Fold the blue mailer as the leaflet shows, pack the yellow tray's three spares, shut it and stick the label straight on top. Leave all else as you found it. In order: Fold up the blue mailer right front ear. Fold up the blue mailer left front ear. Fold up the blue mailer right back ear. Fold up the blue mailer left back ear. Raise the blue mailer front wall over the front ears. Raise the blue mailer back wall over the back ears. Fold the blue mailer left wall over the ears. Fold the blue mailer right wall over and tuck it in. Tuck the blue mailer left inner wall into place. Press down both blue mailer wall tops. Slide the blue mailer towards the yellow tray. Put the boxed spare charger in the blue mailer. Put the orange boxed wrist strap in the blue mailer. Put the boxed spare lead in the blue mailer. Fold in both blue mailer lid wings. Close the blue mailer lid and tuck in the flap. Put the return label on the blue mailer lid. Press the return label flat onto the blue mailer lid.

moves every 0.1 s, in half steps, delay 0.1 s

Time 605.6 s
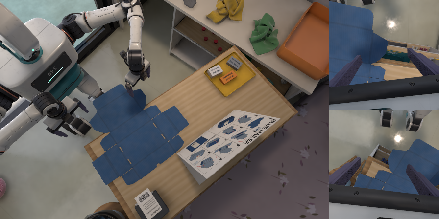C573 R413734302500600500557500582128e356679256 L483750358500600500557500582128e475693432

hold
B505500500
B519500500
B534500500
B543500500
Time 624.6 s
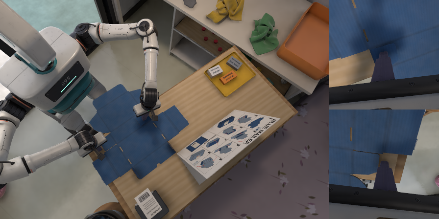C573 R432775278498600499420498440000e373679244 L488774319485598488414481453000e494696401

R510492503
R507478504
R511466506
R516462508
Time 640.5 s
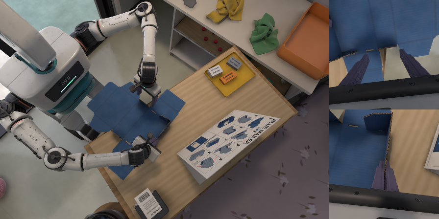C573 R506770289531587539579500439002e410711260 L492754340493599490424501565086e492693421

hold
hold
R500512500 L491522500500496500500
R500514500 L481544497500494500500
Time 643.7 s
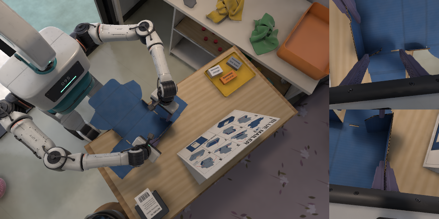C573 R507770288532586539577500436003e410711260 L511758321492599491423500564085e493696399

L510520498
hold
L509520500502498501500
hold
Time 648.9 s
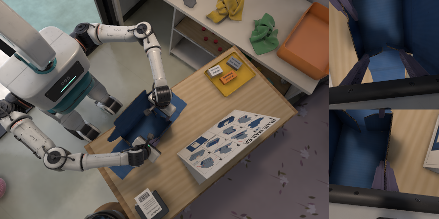C573 R507770289532586539578500437003e410711260 L511758322499600500423499564085e492693394

hold
hold
hold
hold
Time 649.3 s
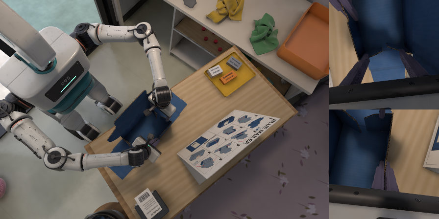C573 R506771289531586539578500438009e410711260 L512758321500600500423500564075e492693394

R501502498 L504518502502498501500
R495480488 L502518501
R481442472500500500500 L502518501500498500500
R464418456501510503500
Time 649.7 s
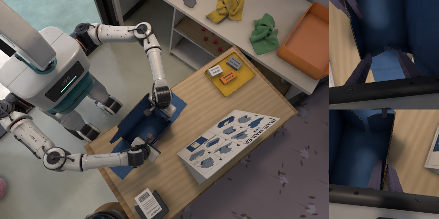C573 R505768288530587539579500439014e410711260 L512758321501600499423501564070e492693394

R449424451500524509500e444440457 L500520500500498500500
R434450445498542517500
R420482442499560524500
R412506440499572529500 L502520501
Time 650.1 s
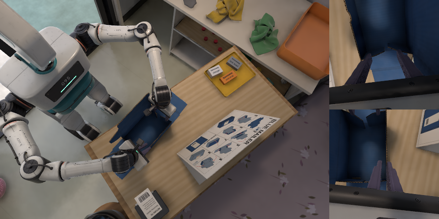C573 R492754276532590531562505422014e398699250 L512758321501600498423502564070e492693395

R412518440498576530500
R413524439496576529500
R411526438496576529500
R410528439498576530500
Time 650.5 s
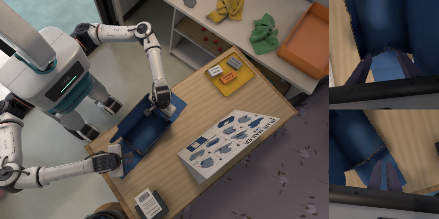C573 R472757263525596512508510401014e383691243 L512758321501600498423502564070e492693394

R412534440498576530500e471478496
R414540439498576530500
R415548442496574529500
R434542454497556523500
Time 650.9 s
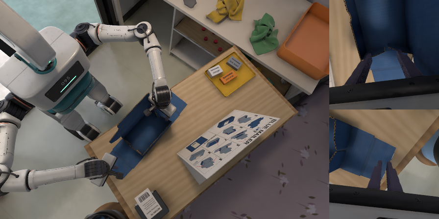C573 R453765250507600500451504413014e375686241 L512758321501600498423502564070e492693394

R470520480499526511500
R496506495
hold
hold
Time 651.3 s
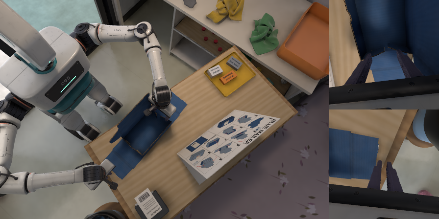C573 R446769246499600499435499424014e373687240 L512758321501600498423502564070e492693395

hold
hold
R502500501
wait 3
R502530501
R504556502
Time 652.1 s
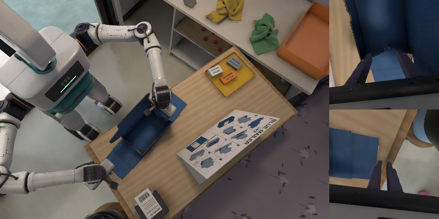C573 R446768246499600499436499424014e374687240 L512758321501600498423502564070e492693395

R508544506
R512514511
R511498510
R508490506
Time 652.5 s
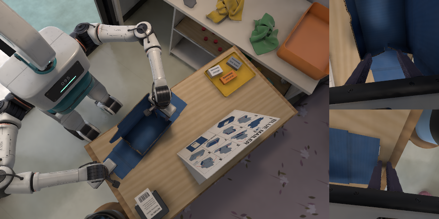C573 R447775247499600498435498424013e376690240 L512758321501600498423502564070e492693394

R508474506504500497500
R509462509507500495500
R512452511508500493500
R515448515508500493500e488480505
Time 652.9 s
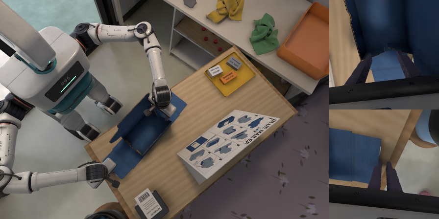C573 R448771247500600500435500424013e375689240 L512758321501600499423502564070e492693394

R518446518508500493500
R520446522
R524448524
R522456523
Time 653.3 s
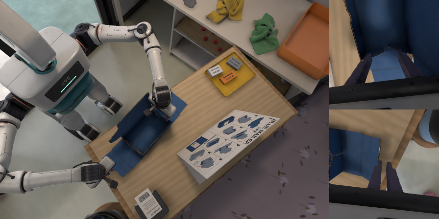C573 R450759251504600505435506424013e374685242 L512758321501600499423502564071e492693394

R500486496
R475522469499500502500 L502520501501500498500
R470558462495500504500
R477580470493500505500
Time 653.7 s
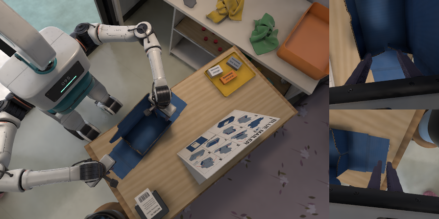C573 R450756250504600504435506424014e373684242 L512758321501600498423502564070e492693395

R488586485495500504500e506524492
R499580497
R508548506504500497500
R512510511510498489500
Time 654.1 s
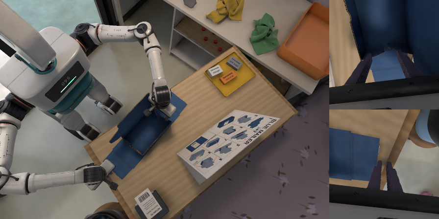C573 R447773246501600501435501424014e374689240 L512758321501600498423502564070e492693395

R513478509524488476500
R519462512536480465500
R522456518543482457500
R527456526545488453500
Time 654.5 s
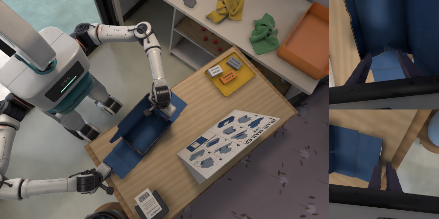C573 R448772247512598514441518422012e364694235 L512758321502600499423502564070e492693394

R532468537548502460500
R539482547549514471500
R541492551538514484500
R541498551523510494500e512510499
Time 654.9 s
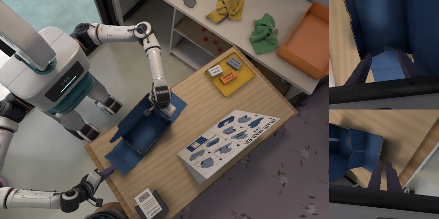C573 R454762254541578548455563437013e352705232 L512758321502600499423502564070e492693394

R543486552512506499500e526490502
R543464547
R526470527
R511490508
